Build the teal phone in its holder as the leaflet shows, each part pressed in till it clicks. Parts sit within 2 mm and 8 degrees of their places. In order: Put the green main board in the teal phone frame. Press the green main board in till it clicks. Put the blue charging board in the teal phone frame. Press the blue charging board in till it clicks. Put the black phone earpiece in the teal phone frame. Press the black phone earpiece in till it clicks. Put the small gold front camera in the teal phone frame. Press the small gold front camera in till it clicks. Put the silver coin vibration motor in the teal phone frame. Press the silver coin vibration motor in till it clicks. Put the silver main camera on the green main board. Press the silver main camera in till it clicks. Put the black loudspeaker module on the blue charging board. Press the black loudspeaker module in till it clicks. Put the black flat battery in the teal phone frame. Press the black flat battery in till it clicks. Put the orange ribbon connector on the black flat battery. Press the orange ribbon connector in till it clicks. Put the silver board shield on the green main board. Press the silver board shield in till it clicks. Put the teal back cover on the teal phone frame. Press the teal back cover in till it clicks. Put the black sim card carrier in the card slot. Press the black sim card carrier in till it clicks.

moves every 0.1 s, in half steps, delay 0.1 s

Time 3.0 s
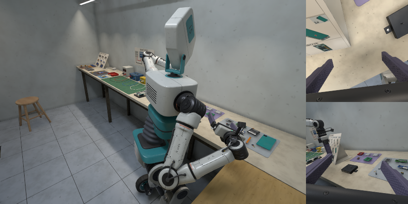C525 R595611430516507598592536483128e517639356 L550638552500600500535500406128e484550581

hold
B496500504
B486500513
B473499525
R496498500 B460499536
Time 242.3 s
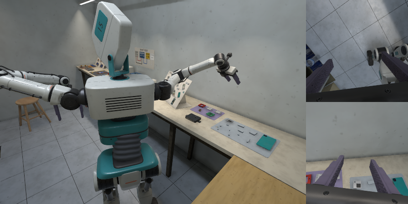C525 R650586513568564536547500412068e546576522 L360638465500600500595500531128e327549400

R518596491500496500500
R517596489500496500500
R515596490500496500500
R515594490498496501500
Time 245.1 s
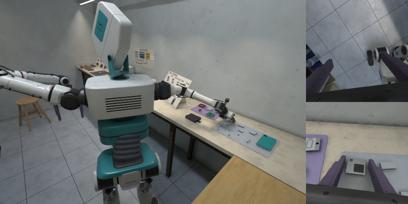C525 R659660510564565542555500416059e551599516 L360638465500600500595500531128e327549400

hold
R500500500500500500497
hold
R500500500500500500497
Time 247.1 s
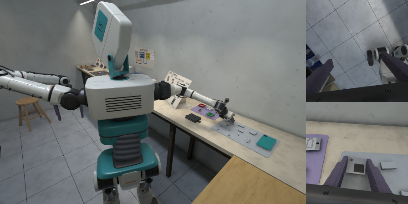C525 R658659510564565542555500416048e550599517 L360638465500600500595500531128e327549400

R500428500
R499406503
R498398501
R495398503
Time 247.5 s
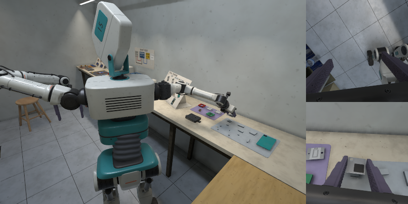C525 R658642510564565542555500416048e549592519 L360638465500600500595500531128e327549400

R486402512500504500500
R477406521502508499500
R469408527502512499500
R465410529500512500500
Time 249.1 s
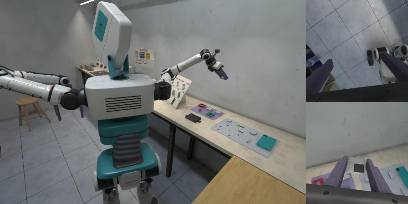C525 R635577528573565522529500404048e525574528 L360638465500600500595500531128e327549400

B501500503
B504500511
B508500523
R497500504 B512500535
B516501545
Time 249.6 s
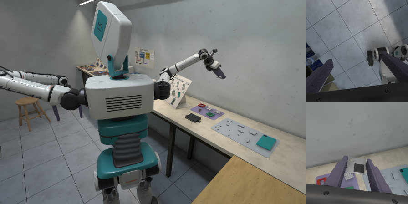C525 R629577539571565526534500406048e517574536 L357638462500600500594500535128e328549395

R496500502499500498500 L499500498 B519501554
R496500502 B522501562
B524502568
R499500503 B525502572
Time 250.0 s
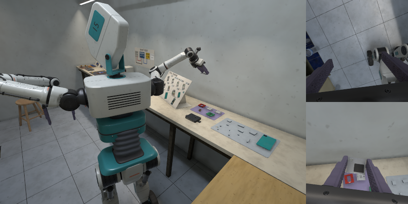C525 R602577576566565538550500413048e490575553 L348638451500600500586500551128e332550379

L499502498 B525502574
B525502575
B525502573
B524501569
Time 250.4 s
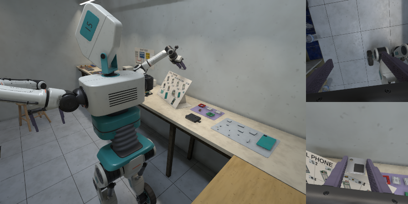C525 R557577615556565552568500427048e454575567 L339638435500600500572500570128e340550361

B522501564
R502500499501498502500 B520501557
B517501548
B513501538
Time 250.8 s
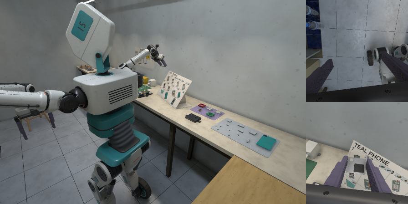C525 R515577639544565562581500442048e424574572 L335639421500600500557500582128e350550349

R504500498 L500498500 B509500527
B505500515
R506500499 L501500502
hold
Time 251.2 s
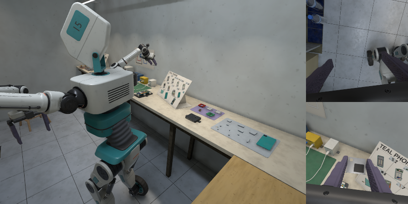C525 R498577646540565565585500448048e416574573 L334638415500600500551500586128e353550346

hold
hold
hold
R488514499500504500500
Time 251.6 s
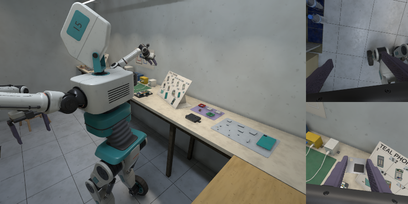C525 R499577645540565565585500448048e416574573 L334638415500600500551500586128e352549346

R475532499500508500500
R459552498500510500500
R449568497500514500500
R445576497500516500500
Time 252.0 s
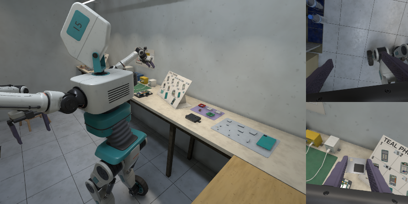C525 R491588645545565562581500441048e408584567 L334638415500600500551500586128e352549346

R445578497500516500500
R447580498498516501500
R450582498498516501500
R453584497497514499500
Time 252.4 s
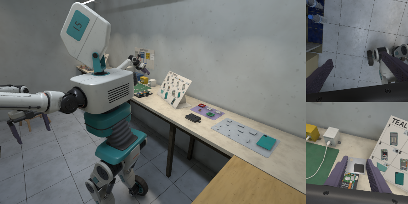C525 R479606645552565556573500432048e401599557 L334638415500600500551500586128e352549346

R456584497498512501500
R465588497500510500500
R474592497500508500500
R486594498
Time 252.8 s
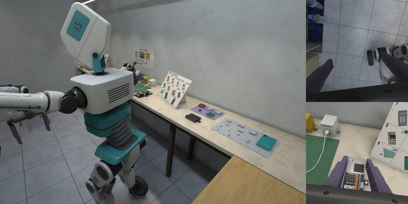C525 R471625644557565551567500426048e400610548 L334638415500600500551500586128e352549346

R494590501
R498570501
R499546498e512528487
R499522498
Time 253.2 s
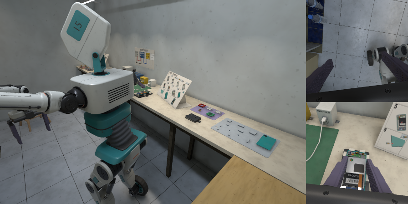C525 R470641644557565551567500426048e402618544 L334638415500600500551500586128e352549346

R500506500
hold
hold
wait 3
R502498499
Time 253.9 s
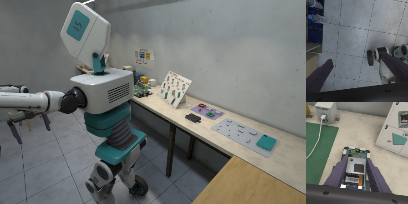C525 R470642644557565551567500426048e402619544 L334638415500600500551500586128e352549346

hold
hold
hold
R520516526
R539532550
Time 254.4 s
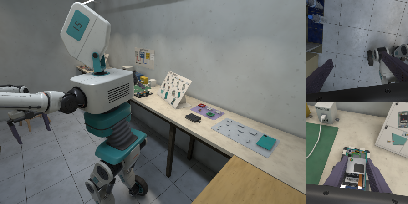C525 R471642645557565551567500426048e404619546 L334638415500600500551500586128e352549346

R545538558500502500500
R540534554
R525526532
R509518509
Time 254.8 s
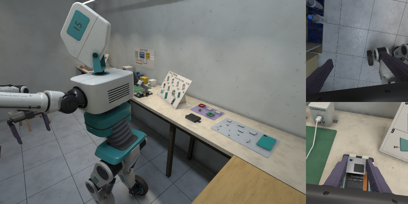C525 R480650656558565550566499425048e413620555 L334638416500600500551500586128e352549346

R500514500
R498514501
R498514501
R500508500
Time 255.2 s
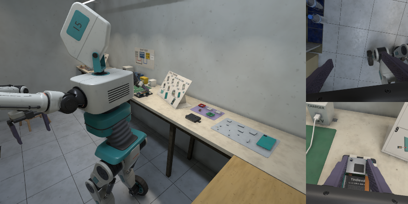C525 R480653657557565550566500425048e413621554 L334638415500600500551500586128e352549346

R500504500
R502504499500500500506
hold
hold
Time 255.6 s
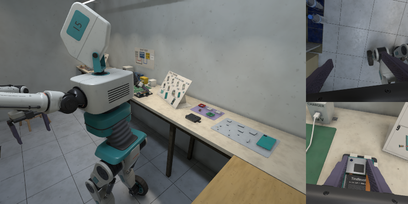C525 R480654657557565551566500425048e413622554 L334638415500600500551500586128e352549346

hold
hold
hold
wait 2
R498492501
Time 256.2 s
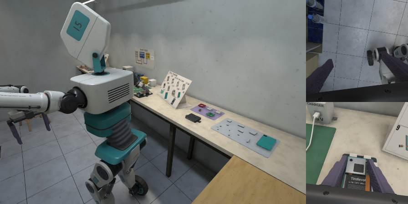C525 R480654657557565550566500425054e413622554 L334638415500600500551500586128e352549346

R498486501500500500466
hold
R501496502
hold
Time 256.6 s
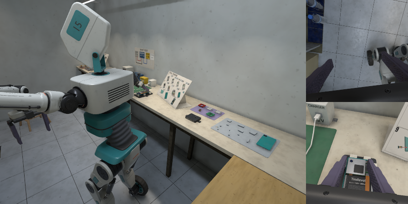C525 R480652657557565550566500425048e413621554 L334638415500600500551500586128e352549346

hold
hold
R500500500500500500494
hold
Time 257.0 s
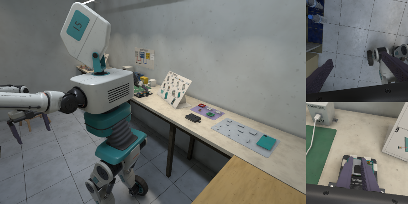C525 R480652657557565550566500425014e413621555 L334638415500600500551500586128e352549346

hold
R500502500
R500504500
R500504500
R500506500
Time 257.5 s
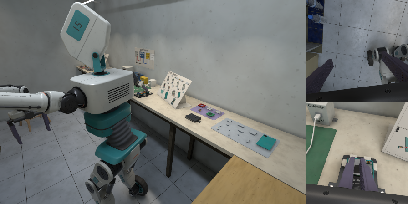C525 R480653657557565550566500425014e413621554 L334638415500600500551500586128e352549346

R499510498
R499514498
R499520498
R496526497
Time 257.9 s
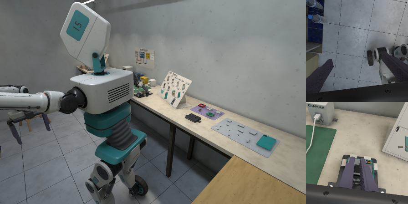C525 R481653657558563551566500425014e413622554 L334639415500600500551500586128e352549346

R496530497
R496534497
R495534498
hold
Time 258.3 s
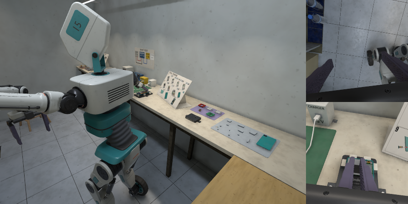C525 R481653657559562552566500425014e414623553 L334639415500600500551500586128e352549346

hold
R497514499
R497490499494500505540
R499450503496500504540
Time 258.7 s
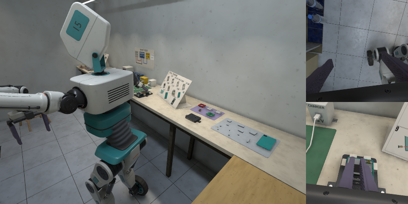C525 R480653657558564551566500425014e413622554 L334639416500600500551500586128e352549346

R501408502499500503540
R502394499501500502540
R504398498500500500540
R519406493499496498540
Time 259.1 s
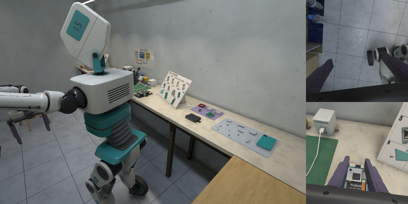C525 R481631657557565551566500425058e410611559 L334638415500600500551500586128e352549346

R538412486500494500538
R554420479500492500500e508466525
R563428477500490500500e517468529
R566430476500488500500e523466533
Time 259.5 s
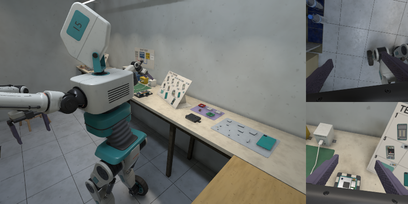C525 R491613652553565554571500430096e411603565 L334638415500600500551500586128e352549346

R568430475500488500500e527458536
R570432474500488500500
R571436473502488499500
R573438472501488497500
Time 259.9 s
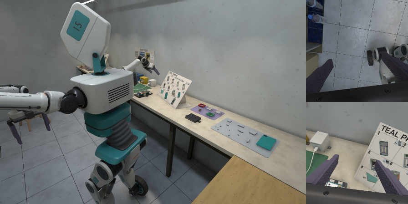C525 R507598646548565559578501437096e419592573 L334638415500600500551500586128e352549346

R575440471499488498500
R577444470500488500500
R577446470500488500500
R579450469500486500500
